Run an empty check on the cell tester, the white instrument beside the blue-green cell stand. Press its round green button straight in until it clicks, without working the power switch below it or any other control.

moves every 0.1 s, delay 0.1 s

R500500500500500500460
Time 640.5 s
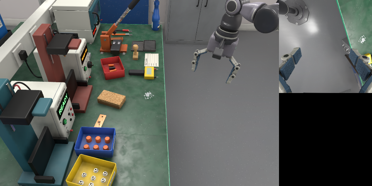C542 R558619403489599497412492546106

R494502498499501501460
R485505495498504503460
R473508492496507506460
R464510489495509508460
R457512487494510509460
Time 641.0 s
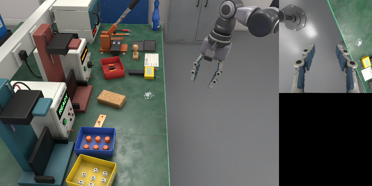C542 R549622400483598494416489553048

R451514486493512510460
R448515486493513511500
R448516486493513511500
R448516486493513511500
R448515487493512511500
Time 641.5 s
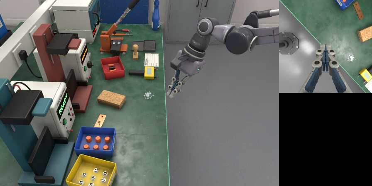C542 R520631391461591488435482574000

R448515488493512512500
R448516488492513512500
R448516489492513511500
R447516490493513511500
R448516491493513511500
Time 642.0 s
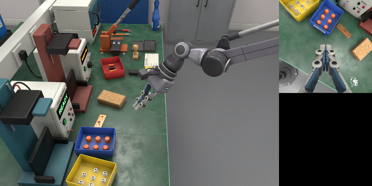C542 R495639385443581487455483588000

R447516492493513511500
R447516494493513511500
R447517495493513512500
R451516496494512511500
R456515498494511509500
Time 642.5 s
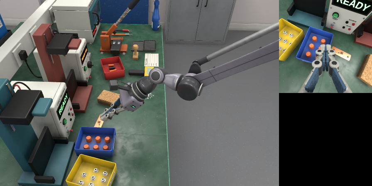C542 R464648381424564493483490598000

R465513500496508507500
R473510501498505504500
R484506501
R494502501
hold
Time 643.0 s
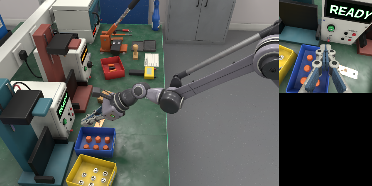C542 R451653381419559497492493599000

hold
R500500500
hold
R493502502
R482505504
R475506504
R474504503
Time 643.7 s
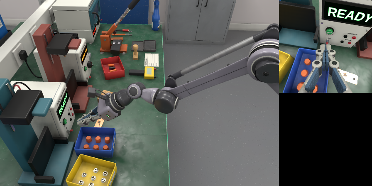C542 R446654382419559497491493599000

R479502502
R485500501
R490500501
R493500501
R495500500
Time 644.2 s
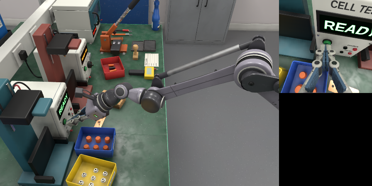C542 R437655382419559497491493599000

R496500500
R497500500
hold
hold
R506500500
R515499499
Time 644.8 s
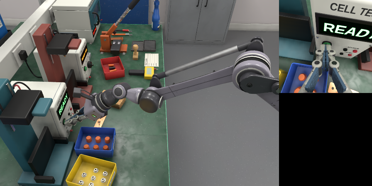C542 R437655382419559497492493599000

R525497499
R534495499500500500540
R541490498500500500540
R544484498500500500540
R543480498500500500540
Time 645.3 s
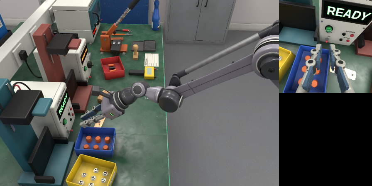C542 R456651382419558498492493599040

R540480498500500500540
R531483498500500500540
R521487499500499500530
R510494500
R503498500
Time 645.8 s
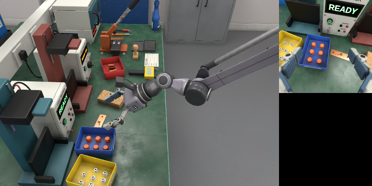C542 R470643381419558497491492599106

hold
hold
hold
hold
hold
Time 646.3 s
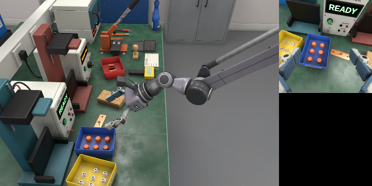C542 R470643381419558497491493599106

hold
hold
hold
hold
hold
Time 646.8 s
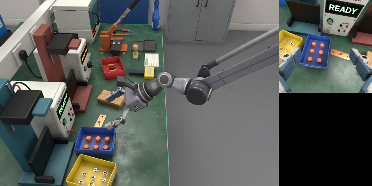C542 R470643381419558497491493599106

done
